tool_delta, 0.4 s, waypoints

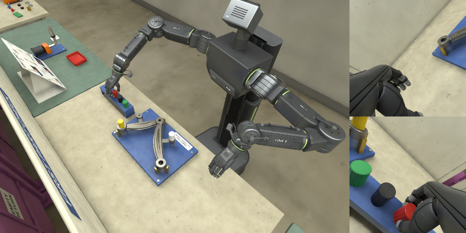R -359 907 925, 0 100 0, -74 0 -67, 23, tips 12 20 104, 18 56 106, 3 56 105, -10 50 102, -24 51 92. L 170 811 407, 0 100 0, 83 0 56, 52, tips 13 -7 105, 18 -71 106, 3 -72 106, -10 -72 102, -23 -74 92. Base. Camera 991, -1 77 64, 100 1 0

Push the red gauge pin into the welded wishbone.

R500500467500499500485t501516496i500489497m500496499r500498500 L500500500500500500501t500499500i500499500m500500500r500501500l500500500 B500499500
